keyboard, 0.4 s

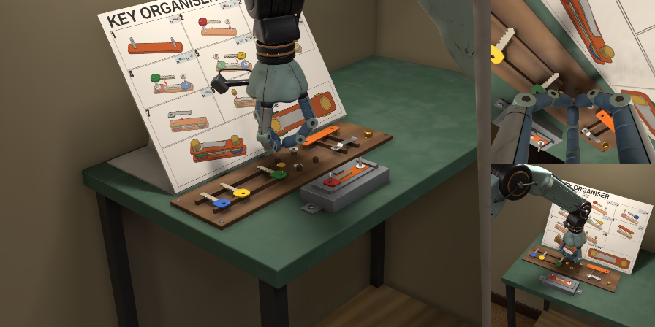R 28 456 1026, 0 100 1, 47 -1 88, 8, tips 0 -12 133, 10 6 133, -11 6 133. Base. Camera 495, -3 43 90, 100 6 0

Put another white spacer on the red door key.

> d39 r15 s65 q18 x8
